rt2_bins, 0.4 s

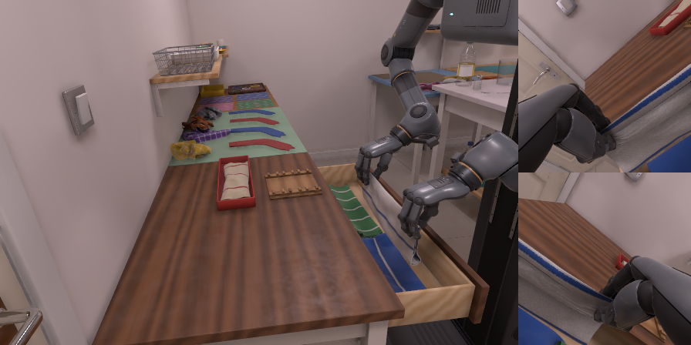R 306 -80 886, 24 1 -97, 97 3 24, 0, tips 16 38 124, 24 53 125, 6 55 126, -13 47 121. L 300 173 888, 25 4 -97, -97 -3 -25, 0, tips 17 -35 124, 24 -51 125, 6 -52 125, -13 -48 121. Base. Camera 632 783 1325, -1 -91 -41, -100 5 -8

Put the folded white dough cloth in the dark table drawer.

0 109 127 109 126 156 128 255 128 128 128 128 128 128 128 128 128 128 128 128 109 127 109 131 156 128 255 128 128 128 128 128 128 128 128 128 128 128 128 128 128 128
